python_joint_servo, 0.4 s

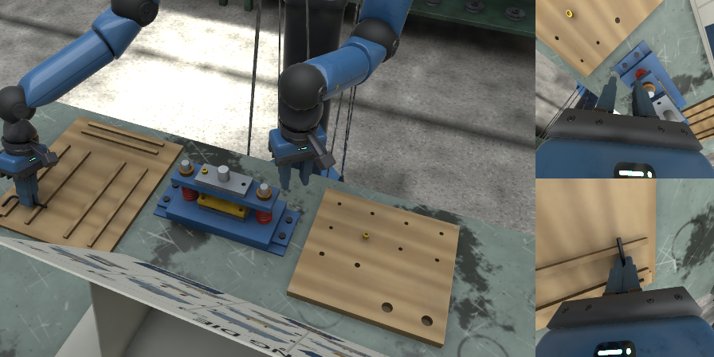R joints 35 30 47 10 -59 59, 583 -519 10, 34 -5 -94, 93 -12 35, 5. L joints -20 17 95 0 -111 -129, 503 59 141, 1 0 -100, 50 -86 1, 30. Torso joints 825. Base. Camera 1111 138 842, -64 -14 -75, -22 98 1
right.servo_j([0.602, 0.532, 0.818, 0.183, -1.038, 1.029])
right.gripper.move(0.005)
left.servo_j([-0.353, 0.291, 1.654, 0.001, -1.934, -2.258])
left.gripper.move(0.030)
torso.move(0.825)
base.move(0.000, 0.000, 0.000)

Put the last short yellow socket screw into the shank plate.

right.servo_j([0.602, 0.535, 0.812, 0.183, -1.037, 1.029])
right.gripper.move(0.000)
left.servo_j([-0.172, 0.218, 1.601, 0.001, -1.809, -1.942])
